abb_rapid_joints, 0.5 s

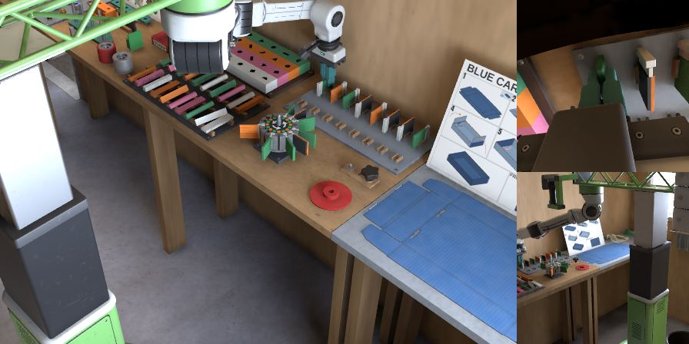R joints -43 71 93 45 -78 -69 -2, 943 159 38, 9 0 -100, -3 -100 0, 8. Torso joints 540. Base. Camera -415 -911 1161, 53 54 -65, 70 -71 -1
MoveAbsJ [-42.9,70.7,93.2,44.8,-78.2,-69.2,-2.3], vmax, fine, tool0;
g_MoveTo 7.7;
Set_torso [539.5];
Set_base [0.0,0.0,0.0];

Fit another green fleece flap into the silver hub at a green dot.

MoveAbsJ [-44.3,72.2,92.9,48.3,-78.0,-71.1,-4.6], vmax, fine, tool0;
g_MoveTo 0.0;
Set_base [0.1,-0.1,0.0];
